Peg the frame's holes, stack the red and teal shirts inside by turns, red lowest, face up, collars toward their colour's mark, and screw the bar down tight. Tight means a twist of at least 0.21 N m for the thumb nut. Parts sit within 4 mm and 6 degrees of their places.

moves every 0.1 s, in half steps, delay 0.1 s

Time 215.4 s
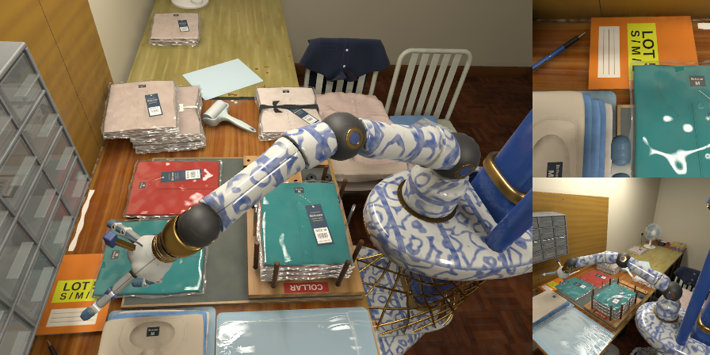C548 R435675336430572496530535589142t500388626i598556627m469518647e545615384

R550566502
R549566504
R540562501
R528558499
R515552501
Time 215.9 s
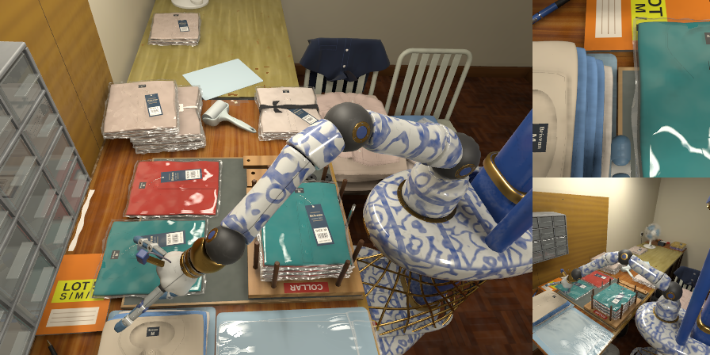C548 R447692336430571496530535589142t500388626i598556627m469518647e547610385

R504544506
R502526513
R499508523
R497498527
R497498527
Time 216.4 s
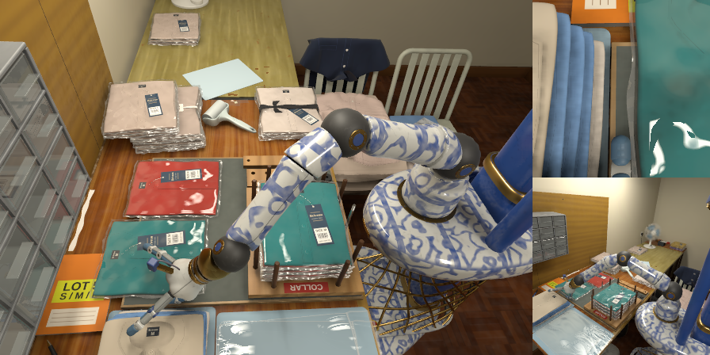C548 R448701339430572496530535589142t500388626i598556627m469517647e546612384

R498500529m501501500
R498500529m502502500
R497500528m503503500
R497500528m503504500
R497498528m503504500
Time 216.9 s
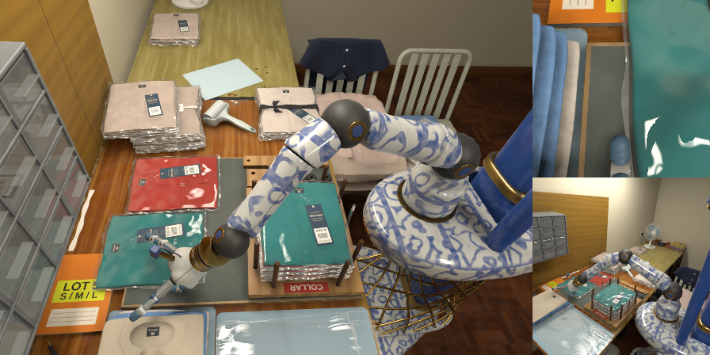C548 R448701346430572496530535589142t500388626i598556627m469517647e546610388

R499496523
R501478509m501501500
R503456499m499498500
R509446522502498494500m498497500
R515450560503498486500
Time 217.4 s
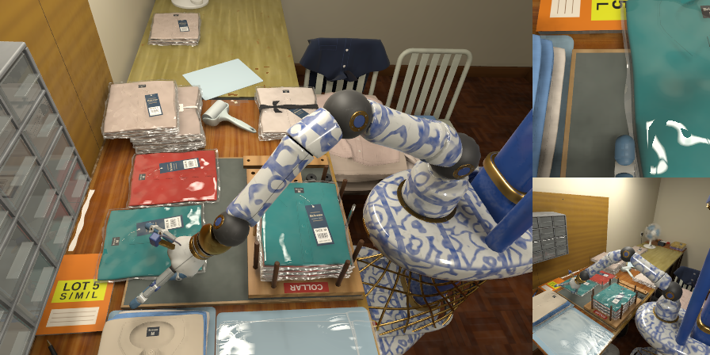C548 R448696351430572496530535589142t500388626i598556627m471520647e547606391

R522470596501500479500
R527494617502500475500
R530504627502500475500
R530506627503500473500
R530504627501498473500
